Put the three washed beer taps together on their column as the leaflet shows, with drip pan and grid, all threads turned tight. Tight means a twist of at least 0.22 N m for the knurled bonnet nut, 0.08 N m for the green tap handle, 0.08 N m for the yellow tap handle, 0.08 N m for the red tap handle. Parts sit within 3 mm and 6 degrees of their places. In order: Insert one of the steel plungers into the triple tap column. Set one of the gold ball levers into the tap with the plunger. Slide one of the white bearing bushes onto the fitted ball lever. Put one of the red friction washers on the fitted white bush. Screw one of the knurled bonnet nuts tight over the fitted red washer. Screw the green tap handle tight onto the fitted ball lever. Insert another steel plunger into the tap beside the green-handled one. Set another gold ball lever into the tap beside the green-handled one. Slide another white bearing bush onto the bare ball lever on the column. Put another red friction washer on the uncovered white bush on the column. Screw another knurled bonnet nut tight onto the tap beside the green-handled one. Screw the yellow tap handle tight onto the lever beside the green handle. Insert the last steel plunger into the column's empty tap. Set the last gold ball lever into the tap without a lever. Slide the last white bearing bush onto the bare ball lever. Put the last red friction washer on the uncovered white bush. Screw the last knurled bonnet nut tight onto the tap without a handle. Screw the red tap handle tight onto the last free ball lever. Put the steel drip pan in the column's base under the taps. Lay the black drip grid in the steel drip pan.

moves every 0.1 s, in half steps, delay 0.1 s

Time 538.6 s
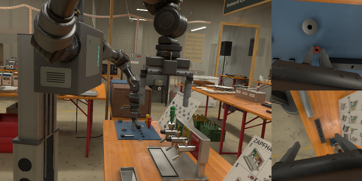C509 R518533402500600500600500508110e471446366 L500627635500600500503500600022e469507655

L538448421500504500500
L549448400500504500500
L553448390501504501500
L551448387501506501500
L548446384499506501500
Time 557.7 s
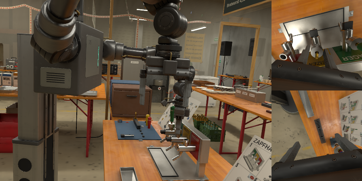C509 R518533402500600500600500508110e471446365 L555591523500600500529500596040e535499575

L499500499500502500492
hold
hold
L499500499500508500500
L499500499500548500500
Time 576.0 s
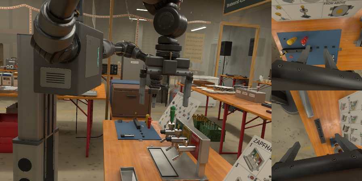C509 R518533402500600500600500508110e470446366 L532586637499600500492499400042e481490651

L474550628501442499500
L479548610501450499500
L483546590501458499500
L492538556501474499500
L498528527501488499500
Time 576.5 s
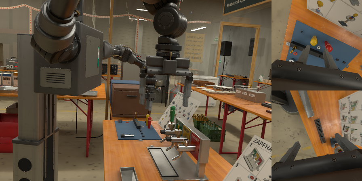C509 R518533402500600500600500508110e470446366 L526599666500600500537500407042e474498653

L501514507
hold
L501498499500500500500
L501498499
hold
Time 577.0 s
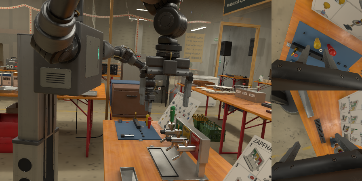C509 R518533402500600500600500508110e470446366 L526601668500600500540500408042e476499653

hold
hold
hold
L501500499
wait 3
L499510499
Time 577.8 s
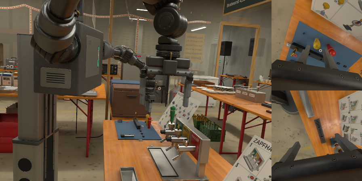C509 R518533402500600500600500508110e470446366 L526602668500600500540500408042e476499653

L499522499
L500538497
L501550499
L500550500
L500540500
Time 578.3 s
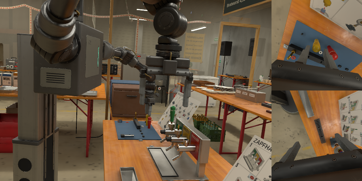C509 R518533402500600500600500508110e470446366 L526609667500600500540500408042e479502651

L500526500
L500514500
hold
hold
L500500500500500500492
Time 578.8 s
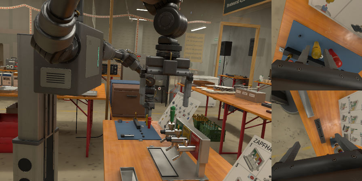C509 R518533402500600500600500508110e470446366 L526615667500600500540500408042e482505650

hold
hold
L500498500500500500492
hold
L500498500500500500492
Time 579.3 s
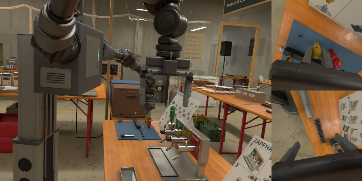C509 R518533402500600500600500508110e470446366 L526615668500600500540500408027e482505650

hold
L500500500500500500492
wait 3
L499488499
L499474499
L503456497500498500500
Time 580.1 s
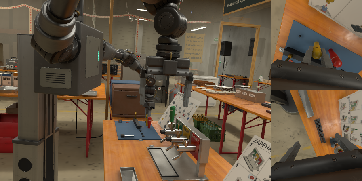C509 R518533402500600500600500508110e470446366 L526615667500600500539500408025e481505650

L510442488500492500500
L529436467500480500500
L550440445501466501500
L575444422501452501500
L588448407499444501500
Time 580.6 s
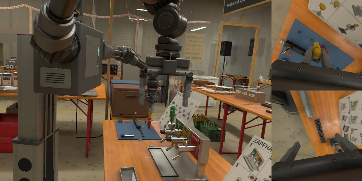C509 R518533402500600500600500508110e470446366 L532601661501600500552500415025e480499651

L590450397500440500500
L577452392500440500500
L562452382500438500500
L545454376499436501500e555478459
Re500498500 L533454368500438500500e554462458
